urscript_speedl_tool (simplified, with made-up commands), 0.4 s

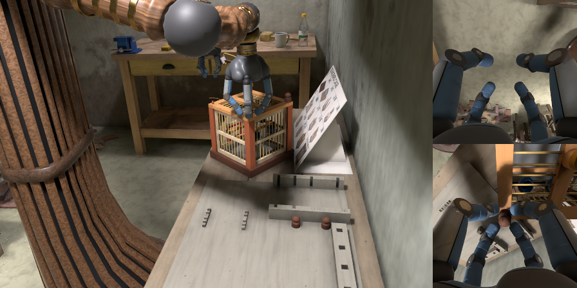R 74 430 1111, 0 100 -1, 99 0 -11, 34, tips 0 -26 179, 26 0 179, 0 27 179, -27 0 179. L -70 567 2073, -1 100 0, 62 1 -79, 60, tips 0 40 179, 40 0 179, 0 -40 178, -40 0 178. Camera 673, -3 44 90, 100 7 0

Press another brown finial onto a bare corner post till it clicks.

right: speedl(in_tool([0.001, 0.000, -0.075, 0.00, 0.00, 0.00]), a=5)
right: rq_move(211)
right: set_thumb([0.000, 0.000, 0.000])
right: set_index([0.000, 0.000, 0.000])
right: set_middle([0.000, 0.000, 0.000])
right: set_ring([0.000, 0.000, 0.000])
left: speedl(in_tool([0.000, 0.000, 0.000, 0.00, 0.00, 0.00]), a=5)
left: rq_move(177)
left: set_thumb([0.000, 0.000, 0.000])
left: set_index([0.000, 0.000, 0.000])
left: set_middle([0.000, 0.000, 0.000])
left: set_ring([0.000, 0.000, 0.000])
